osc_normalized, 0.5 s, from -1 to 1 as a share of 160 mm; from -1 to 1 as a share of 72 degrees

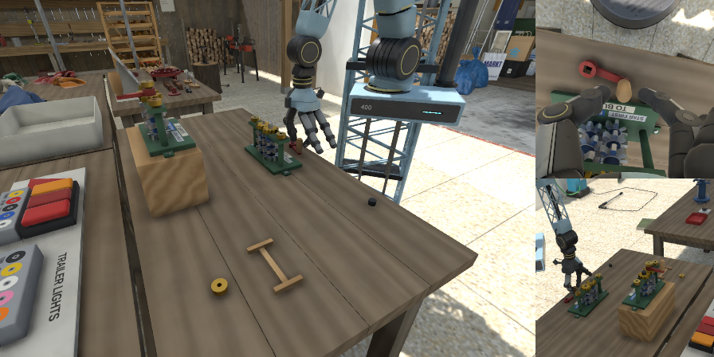R 319 -253 60, 0 0 -100, 54 84 0, 38, tips 0 -32 176, 30 124 157, 0 29 178, -30 122 159. Base. Camera 1179 -36 436, -79 -31 -52, -36 93 -2

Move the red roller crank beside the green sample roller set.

[0.000, 0.000, -0.111, 0.000, 0.000, 0.000, 0.49, 0.000, 0.000, 0.000, 0.000, 0.000, 0.000, 0.000, 0.000, 0.000, 0.000, 0.000, 0.000, 0.000, 0.000, 0.000]
